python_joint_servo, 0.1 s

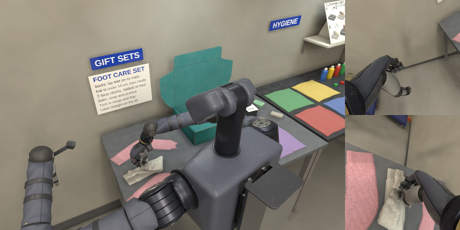R joints 72 16 -89 81 -110 58 -172, 537 43 870, -10 -17 -98, 50 85 -20, 1, tips 17 43 122, 21 60 125, 4 59 124, -12 54 122, -28 57 109. L joints 41 74 -24 106 65 -78 29, 529 437 1069, 0 0 -100, -99 -11 0, 60, tips 15 -10 124, 21 -84 126, 4 -85 125, -13 -85 122, -28 -87 109. Torso joints 720. Base. Camera -282 430 1809, 66 -48 -58, -61 -79 -3
right.servo_j([1.264, 0.272, -1.561, 1.419, -1.914, 1.014, -2.999])
right.gripper.move(0.001)
right.move_thumb(0.017, 0.043, 0.122)
right.move_index(0.021, 0.060, 0.125)
right.move_middle(0.004, 0.059, 0.124)
right.move_ring(-0.012, 0.054, 0.122)
right.move_little(-0.028, 0.057, 0.109)
left.servo_j([0.720, 1.291, -0.424, 1.858, 1.128, -1.361, 0.509])
left.gripper.move(0.060)
left.move_thumb(0.015, -0.010, 0.124)
left.move_index(0.021, -0.084, 0.126)
left.move_middle(0.004, -0.085, 0.125)
left.move_ring(-0.013, -0.085, 0.122)
left.move_little(-0.028, -0.087, 0.109)
torso.move(0.720)
base.move(0.000, 0.000, 0.000)

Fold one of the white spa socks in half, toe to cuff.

right.servo_j([1.250, 0.241, -1.568, 1.379, -1.923, 0.996, -3.005])
right.gripper.move(0.000)
right.move_thumb(0.017, 0.055, 0.117)
right.move_index(0.020, 0.049, 0.121)
right.move_middle(0.004, 0.056, 0.123)
right.move_ring(-0.012, 0.055, 0.122)
left.move_thumb(0.015, -0.009, 0.124)
